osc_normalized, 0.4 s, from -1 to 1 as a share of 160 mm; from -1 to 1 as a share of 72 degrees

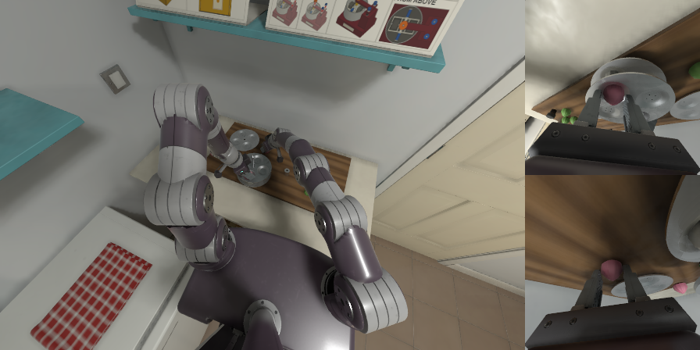R 623 195 43, 34 41 -85, -77 64 0, 39. L 406 210 107, 25 -31 -92, 77 64 0, 40. Base. Head 18 57. Camera 10 23 767, 51 16 -84, 30 -95 0

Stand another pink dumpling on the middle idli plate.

[-0.003, -0.002, -0.001, 0.001, -0.006, 0.000, 0.27, 0.000, 0.000, 0.000, 0.000, 0.000, 0.000, 0.14, 0.000, 0.000, 0.000, 0.000, 0.000]
